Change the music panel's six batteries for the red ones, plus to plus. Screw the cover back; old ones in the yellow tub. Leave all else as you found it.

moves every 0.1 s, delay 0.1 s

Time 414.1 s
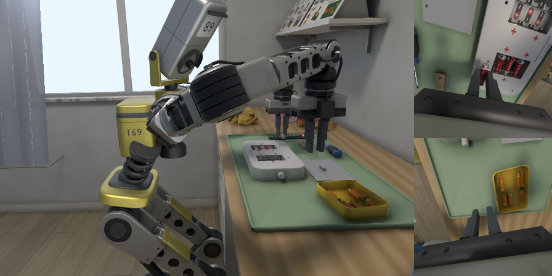C515 R559555425500600500599500514017e502515384 L563572518500600501400500498013e540532585

L470500446
L473500450500501500500
L480505463
L487509478
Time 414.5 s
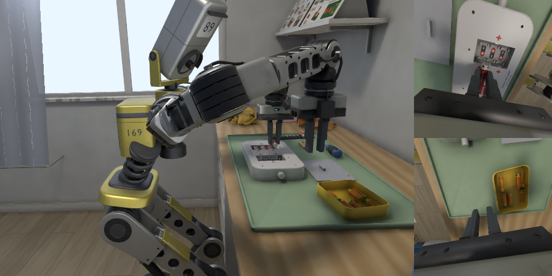C515 R559555425500600500599500514017e502515384 L549572492500600501400500500013e545529561

L495507491
L499503497
hold
hold
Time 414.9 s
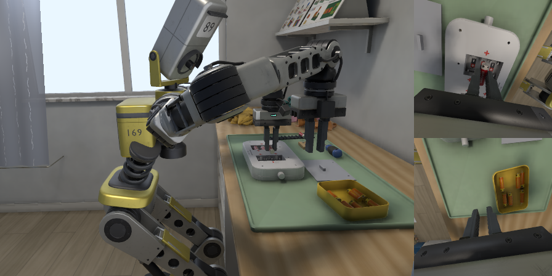C515 R559555425500600500599500514017e502515384 L547575488500600500400500500013e545530559

hold
L500507501
L501515501
L501517501
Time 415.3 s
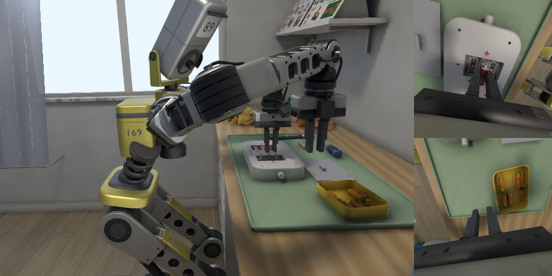C515 R559555425500600500599500514017e502515384 L547577488500600500400500500013e545531559

L500514501
L500511500
L500510500e500501502
L500509500
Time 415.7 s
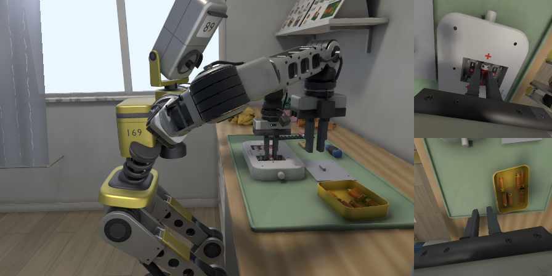C515 R559555425500600500599500514017e502515384 L547583488500600500400500500013e546535560

L500509500
L500511500
L500509500
L500510500
hold
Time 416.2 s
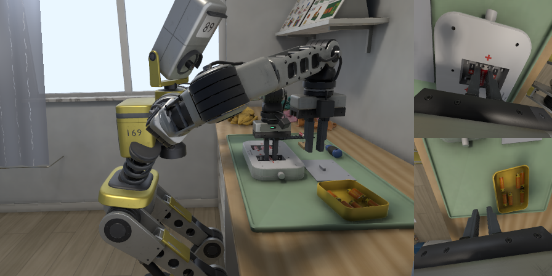C515 R559555425500600500599500514017e502515384 L547584488500600500400500500013e546535560

hold
L500505500
L500500500500501501510
L500499500500501500504
L500497500
L499488500500500500500
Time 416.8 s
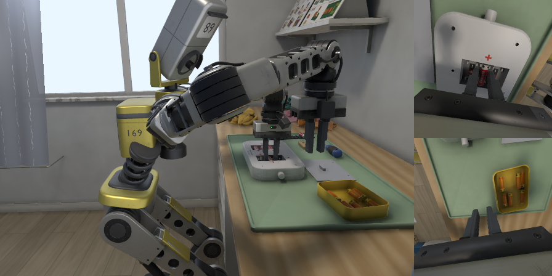C515 R559556425500600500599500514017e502515384 L548584488500600500400500501017e546535560

L501478502500498500503
L508471512500491500500
L516470524500482500500
L525481539500469500500
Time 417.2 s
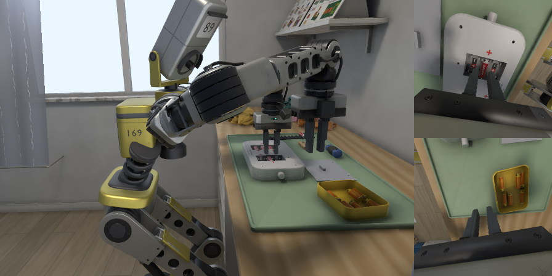C515 R559555425500600500599500514017e502515384 L549576490500600500400500495020e545531562

L532494549500459500500
L534500553500452501500e491498545
L532501551500448501500
L531500548500447500500
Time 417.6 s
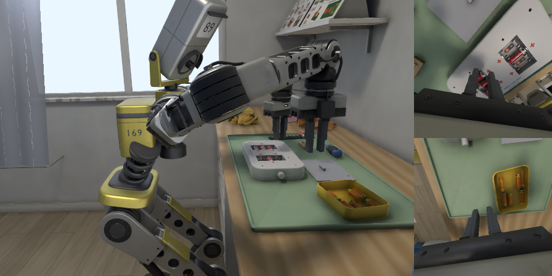C515 R559555425500600500599500514017e502515384 L561571510500600500419500441020e542529579

L530501546501447500500
L529500545501446500500
L528500544500446500500e489496521
L528500544500447500500
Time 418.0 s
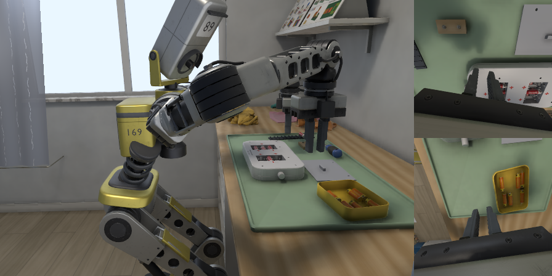C515 R559555425500600500599500514017e502515384 L573571531500600500486500401020e536529592

L528500544500447500500
L529500546501447500500
L531500547501447500500
L532500549500447500500e496497505
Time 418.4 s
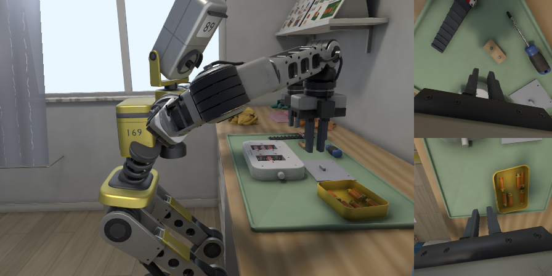C515 R559555425500600500599500514017e502515384 L585571551499600500562500422020e532529599

L533501552500449500500
L532505550501456499500
L528511544501464500500
L518518527501476500500
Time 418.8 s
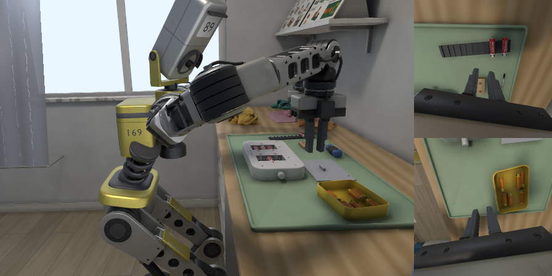C515 R559555425500600500599500514017e502515384 L598572574499600499599500485020e532529599

L508522511501488499500
L502516501500496499500
hold
hold
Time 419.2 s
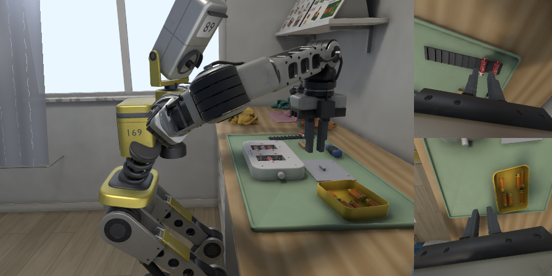C515 R559555425500600500599500514017e502515384 L603579581500600500600500510020e533532598

hold
hold
L501508500
L501516500
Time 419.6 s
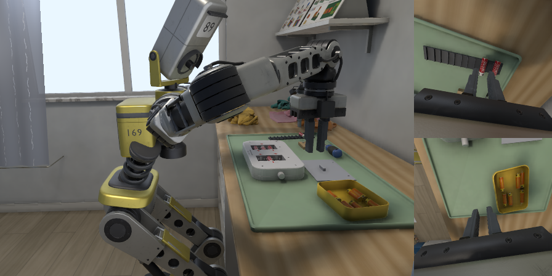C515 R559555425500600500599500514017e502515384 L603580581500600500600500509020e533532599

L501519500
L500517499
L500514499500501500500
L500510500
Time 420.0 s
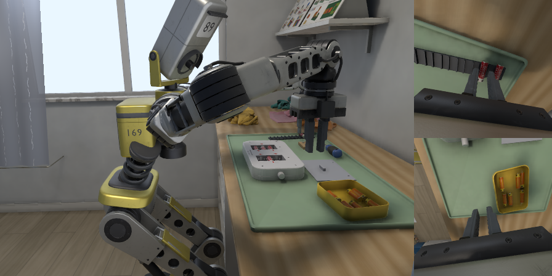C515 R559555425500600500599500514017e502515384 L603587581500600500600500509020e533536599

L500505500
L500502500500500500480
hold
hold
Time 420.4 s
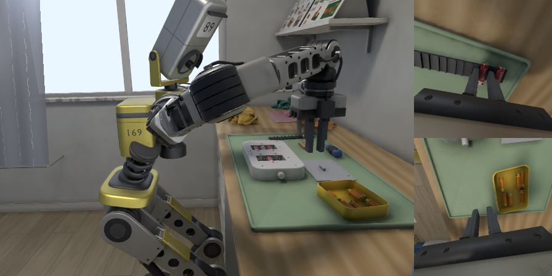C515 R559555425500600500599500514017e502515384 L603589581500600500600500508013e533537599

L500500500
L500498500
L500489500
L500477499500502500500e499487498
L497465496500510500500e499482498
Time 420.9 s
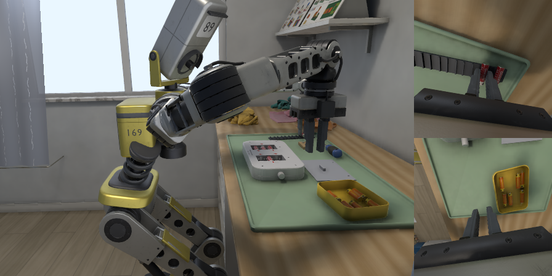C515 R559555425500600500599500514017e502515384 L603588581500600500600500508013e533536599

L492460490500520500500e498481499
L481471474500531500500e494486505
L470486457500539500500
L464495450500546500500
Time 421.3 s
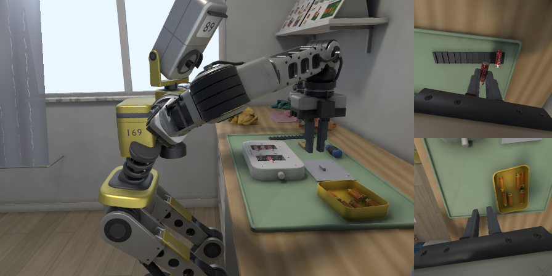C515 R559555425500600500599500514017e502515384 L599573575500600500598500480013e532529599

L463499449500550500500
L464501450500552501500
L465501451500554501500e505499492
L466501452500554501500e507497488
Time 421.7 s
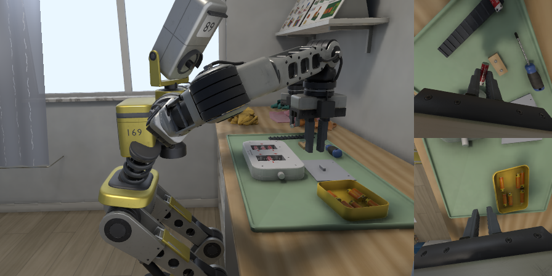C515 R559555425500600500599500514017e502515384 L584572553500600500559500420013e531529600

L467500453500553500500e509497484
L467500454499553501500
L467500454500553501500
L466500453500553500500
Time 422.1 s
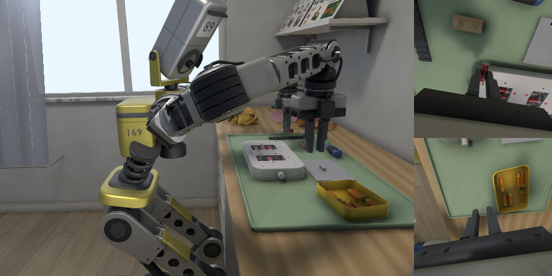C515 R559555425500600500599500514017e502515384 L570572532500600500482500402013e535528594

L465500451499553500500
L464500450499552500500e512498463
L463500448500549500500e511497457
L464500449500543500500e509498453
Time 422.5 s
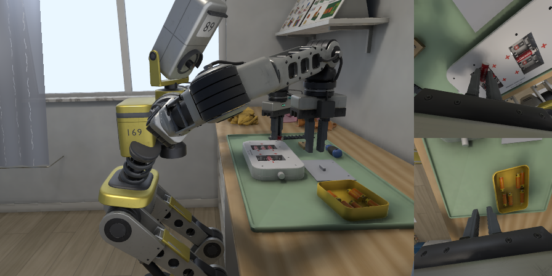C515 R559555425500600500599500514017e502515384 L556572510500600500417500444013e541529580

L467501454500536500500e506500455
L476505466500525500500e503502467
L485509479500515500500e501503480
L493507491499507501500
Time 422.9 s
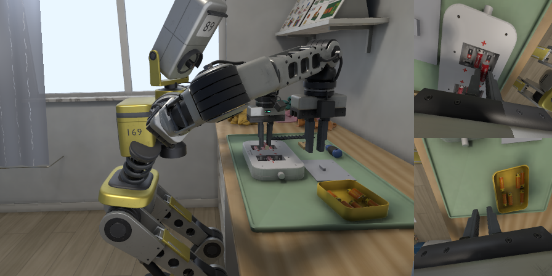C515 R559555425500600500599500514017e502515384 L543573491501600501400501495013e545528562

hold
hold
hold
hold
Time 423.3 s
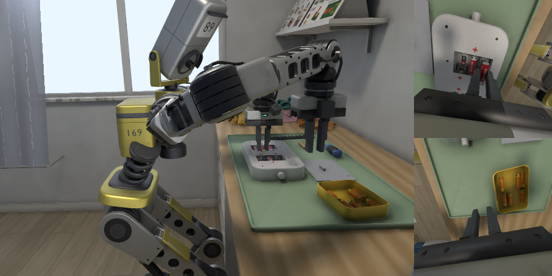C515 R559555425500600500599500514017e502515384 L541575488500600500400500501013e545529560

L500508500
L500516500
L501517500
L501514500
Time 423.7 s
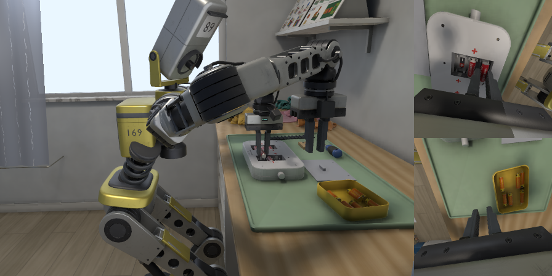C515 R559555425500600500599500514017e502515384 L541579488500600500400500501013e545531560

L500512500
L500510500
L500509500
L500510500
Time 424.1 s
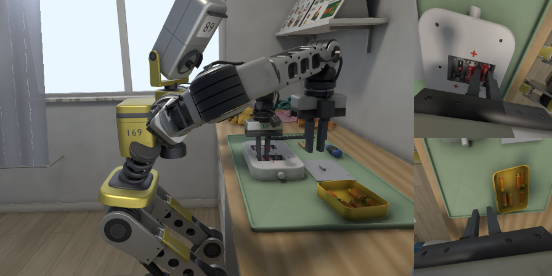C515 R559555425500600500599500514017e502515384 L541583488500600499400500501013e545534560

L500511500
L500510500
hold
L500510500501500500500
L500510500
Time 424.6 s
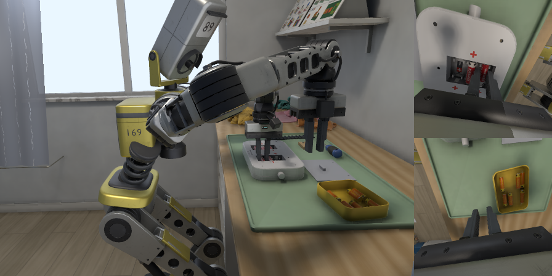C515 R559555425500600500599500514017e502515384 L541584488500600499400500501013e546535560

hold
L500509500
L500505500
L500500500500500501510
L500499500500500501503
L499497500500500500500
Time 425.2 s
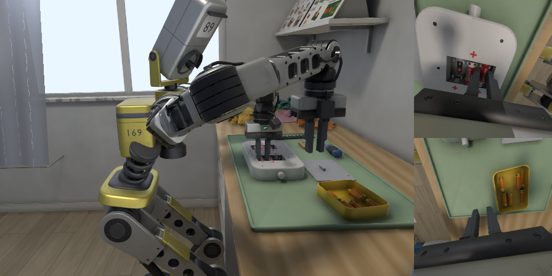C515 R559556425500600500599500514017e502515384 L541584488500600500400500501020e546535560

L500487500
L502477502500499500504
L510471512500491500500
L520471524500482500500
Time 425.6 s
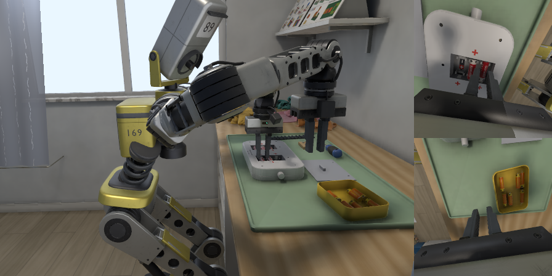C515 R559555425500600500599500514017e502515384 L541579488500600500400500500017e545532560

L530482538500471500500e495488536
L537494547500461500500
L541499551500453500500
L541500551501449501500
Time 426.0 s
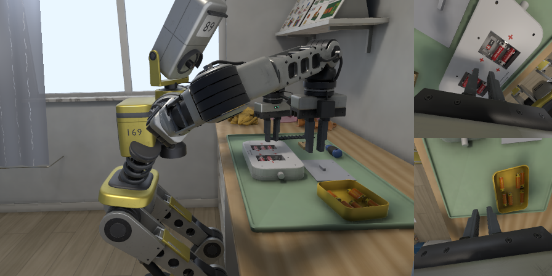C515 R559555425500600500599500514017e502515384 L553571504500600500409500460020e543528575

L539500550501447500500
L538501548500446500500e488498529
L537500546500446500500
L536500545500446500500
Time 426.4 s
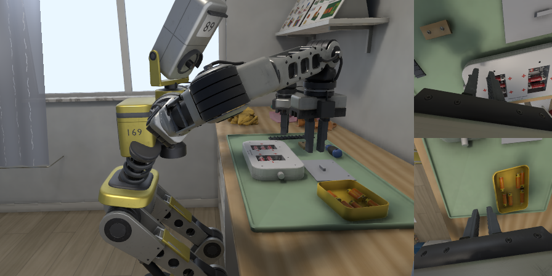C515 R559555425500600500599500514017e502515384 L569571526500600500465500406020e537528590

L536500545501446500500
L537500546501445500500
L538500547501445499500e495497507
L539501548500446499500e499498502
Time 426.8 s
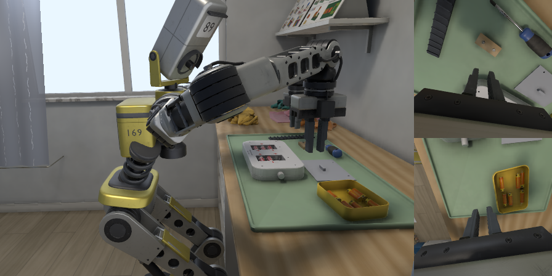C515 R559555425500600500599500514017e502515384 L585571547499600500545500411020e534529596

L540500550500449499500e503499496
L540501550500452500500e507500488
L535503543501461500500e509502482
L530506536501471499500e512503478
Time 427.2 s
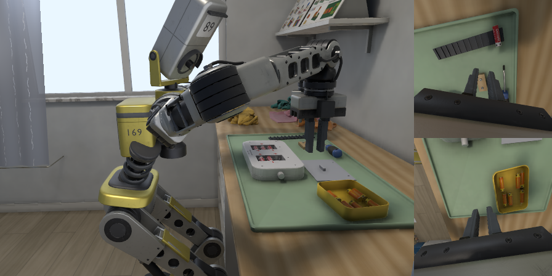C515 R559555425500600500599500514017e502515384 L601571569499600499595500468020e535528594

L524511528501478499500e511505477
L514519515500486499500e507509488
L506521505500493499500
L502512501
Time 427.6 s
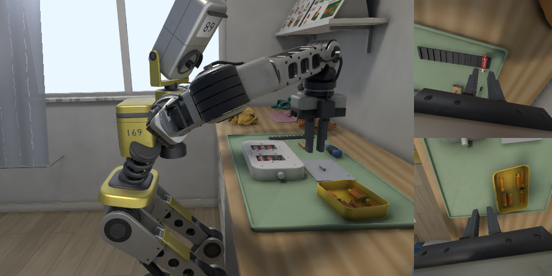C515 R559555425500600500599500514017e502515384 L610576582499600500600501503020e539531586

L501503499501500500500
L500500499
hold
L500500500
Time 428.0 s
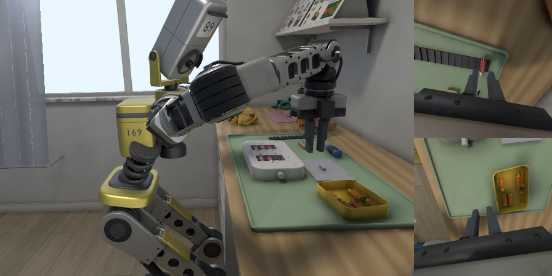C515 R559555425500600500599500514017e502515384 L611579582500600500600500506020e540532586

hold
hold
hold
L500508500500498500500
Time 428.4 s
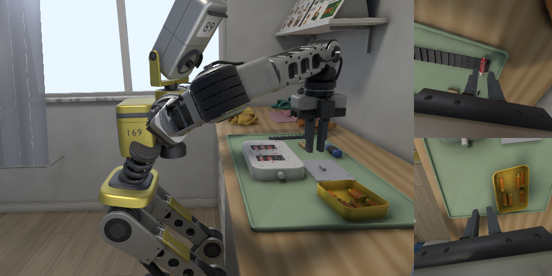C515 R559555425500600500599500514017e502515384 L611579582500600500600500506020e539532586

L500516500500497500500
L500520500
L500517499499499500500
L500513499
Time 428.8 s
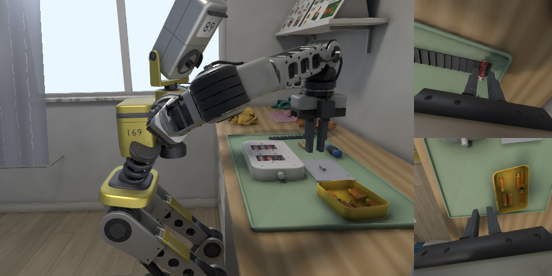C515 R559555425500600500599500514017e502515384 L611586582500600500600500508020e539535588

L500510500
L500506500
L500502500500500500480
hold
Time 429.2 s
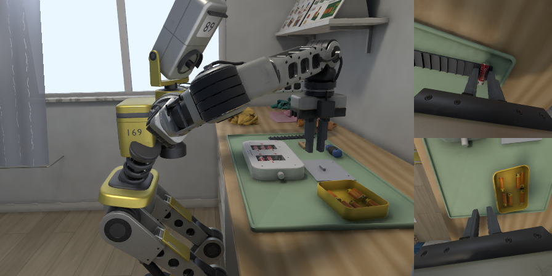C515 R559555425500600500599500514017e502515384 L611589582500600500600500509020e539537588

hold
hold
L500498500
L500489500
L500477499500502500500
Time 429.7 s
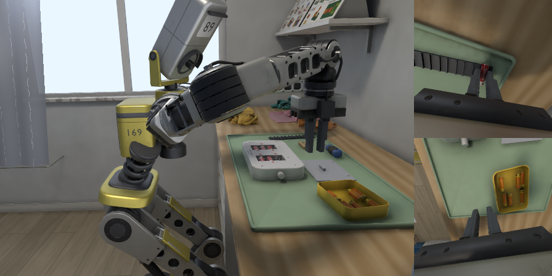C515 R559555425500600500599500514017e502515384 L611589582500600500600500509013e539537588

L498465496501510500500
L494460490501520500500
L484471476500529500500e492484512
L475486463500535500500e489490520
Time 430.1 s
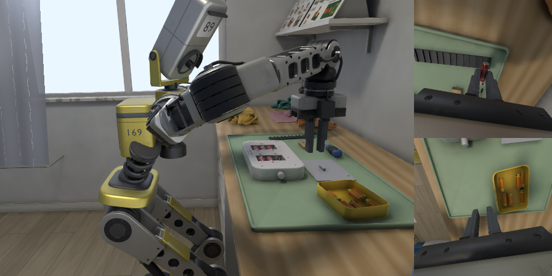C515 R559555425500600500599500514017e502515384 L610576579500600500600500493013e539531587

L469496454500541500500e490496518
L466499449499548501500e494498510
L466500449499552501500
L467500451500553501500
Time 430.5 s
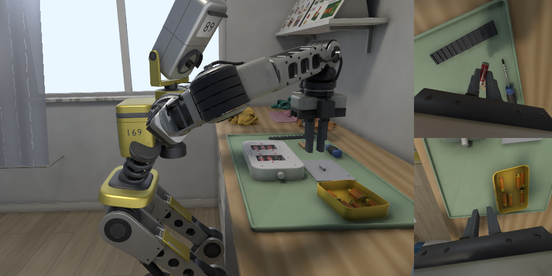C515 R559555425500600500599500514017e502515384 L598572561501600500578500437013e535528594

L468501452500553501500
L469501452500553501500
L470501453499553500500e507498485
L470501454499553500500
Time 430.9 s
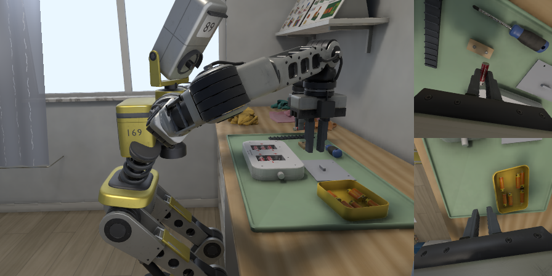C515 R559555425500600500599500514017e502515384 L585572539500600501509501400013e537529591

L469500453500553500500
L468500451500553501500
L467500450500552501500
L466500448500550500500e508497464
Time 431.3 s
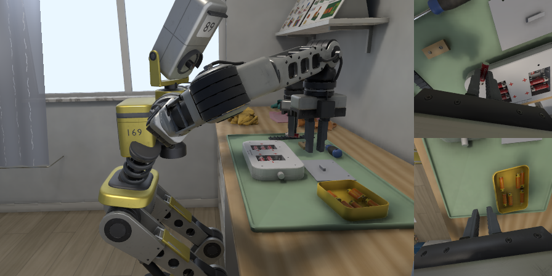C515 R559555425500600500599500514017e502515384 L572572518500600500434500425013e541529582

L466500448500545500500
L467500450500539500500
L474503461499529500500
L484508475499518500500
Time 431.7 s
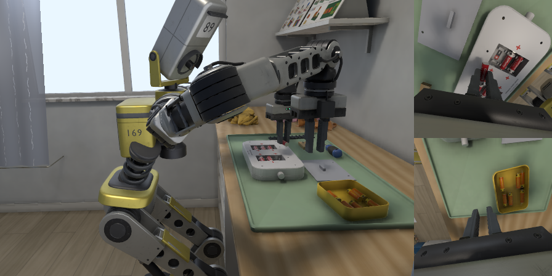C515 R559555425500600500599500514017e502515384 L558572495500600501401500483013e544528565

L492508488499509500500
hold
L500500500500500500500
hold
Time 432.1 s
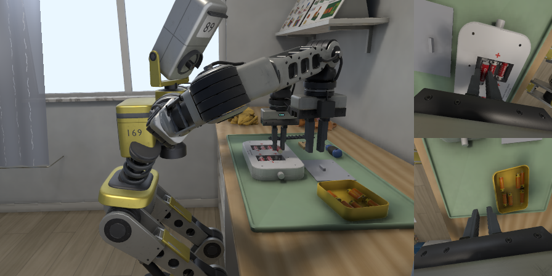C515 R559555425500600500599500514017e502515384 L554575488500600500400500501013e545530559

L500500500
hold
hold
L500508500
L500516500
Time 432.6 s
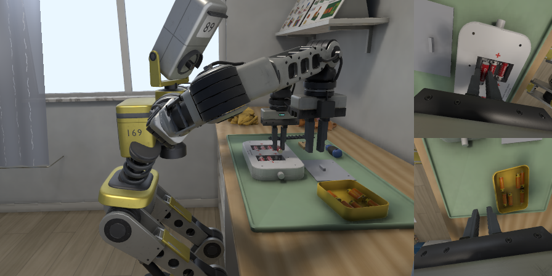C515 R559555425500600500599500514017e502515384 L554576488500600500400500501013e545530559

L501518500
L500515500
L500512500
L500510500
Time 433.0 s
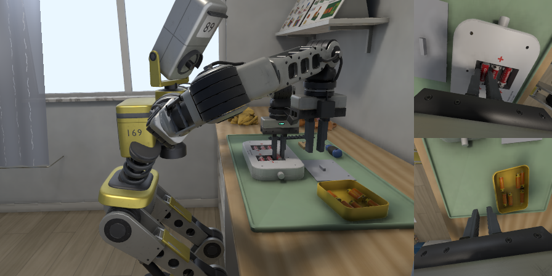C515 R559555425500600500599500514017e502515384 L554582488500600500400500501013e545533559

L500509500
L500511500e500501502
L500513500e500502501
L500511500
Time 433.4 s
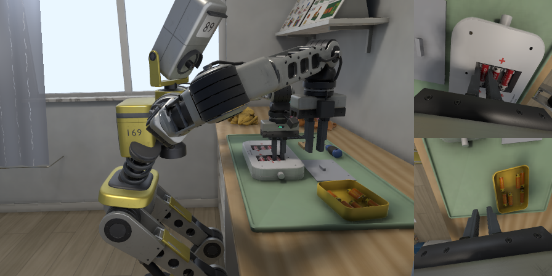C515 R559555425500600500599500514017e502515384 L554584488501600500400501501013e545534560

L500511500
hold
hold
R513502507500500500507 L500506500
R526505516500501500500 L500501500501500501510
